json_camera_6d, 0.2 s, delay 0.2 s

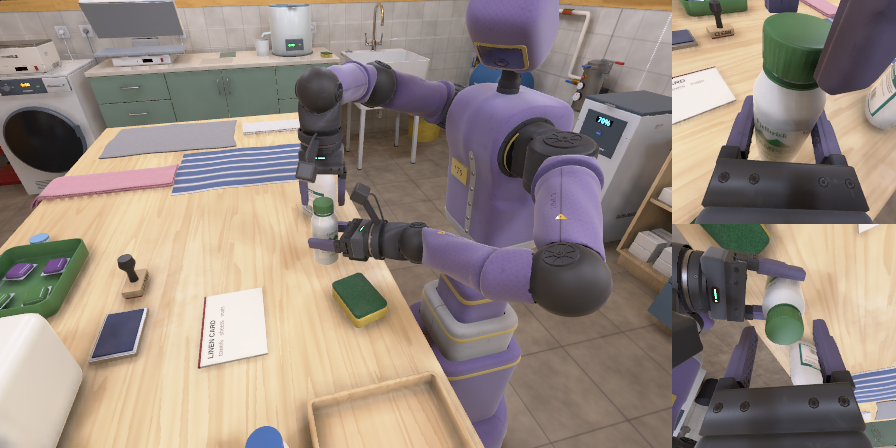R -22 -46 608, 1 82 57, -100 -1 4, 51. L -26 20 656, -90 -6 43, 40 -52 75, 47. Camera 493, -1 -82 -57
{"right": {"position": [-0.022, -0.046, 0.608], "rotation": [-0.040, 0.572, -0.820, -0.999, -0.011, 0.041], "gripper": 0.051}, "left": {"position": [-0.026, 0.020, 0.656], "rotation": [-0.177, -0.850, -0.497, 0.396, -0.524, 0.755], "gripper": 0.047}}

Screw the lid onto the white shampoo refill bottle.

{"right": {"position": [-0.016, -0.087, 0.587], "rotation": [-0.041, 0.571, -0.820, -0.999, -0.012, 0.041], "gripper": 0.051}, "left": {"position": [-0.034, 0.028, 0.691], "rotation": [-0.176, -0.851, -0.496, 0.395, -0.522, 0.756], "gripper": 0.037}}
